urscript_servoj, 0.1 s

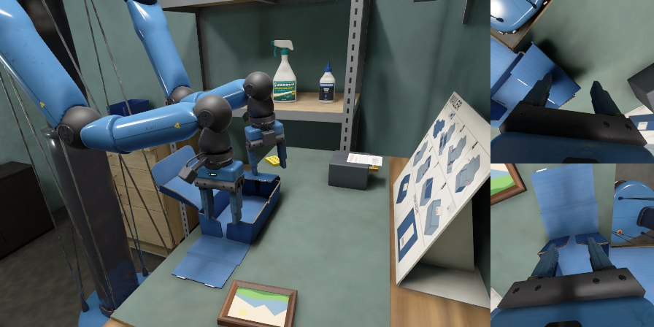R joints -16 22 81 -1 -102 -83, 553 -86 963, 1 -1 -100, -99 -14 -1, 56. L joints -10 17 91 -4 -104 -35, 546 153 980, 8 6 -100, 68 72 10, 74. Torso joints 808. Base. Camera 899 -533 1320, -49 78 -39, 86 51 -5
servoj([-0.2715, 0.3915, 1.4057, -0.0103, -1.7887, -1.4450]) # right
rq_move(102) # right
servoj([-0.1660, 0.3044, 1.5854, -0.0727, -1.8232, -0.6130]) # left
rq_move(54) # left
set_torso([0.808])
set_base([0.000, 0.000, 0.0000])

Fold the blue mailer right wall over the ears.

servoj([-0.2710, 0.4001, 1.3669, -0.0047, -1.7733, -1.4496]) # right
rq_move(100) # right
servoj([-0.0935, 0.3580, 1.4688, 0.1166, -1.8997, -0.5599]) # left
rq_move(53) # left
set_base([0.000, 0.000, 0.0002])
